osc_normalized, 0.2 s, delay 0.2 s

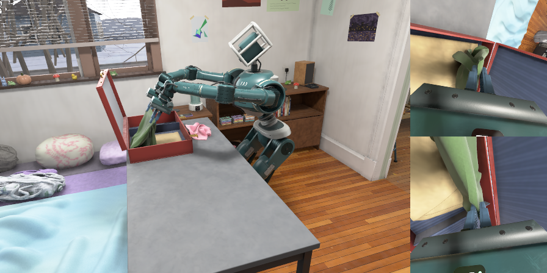R 657 -109 198, 56 -1 -83, 83 0 56, 7. L 657 104 199, 56 0 -83, 83 -1 56, 8. Base. Camera 742 1424 666, -24 -88 -40, -96 29 -5

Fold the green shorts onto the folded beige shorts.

[-0.115, -0.001, -0.056, 0.001, 0.057, 0.001, 0.92, -0.110, -0.003, -0.059, 0.000, 0.055, -0.002, 0.89, 0.000, 0.000, 0.000]
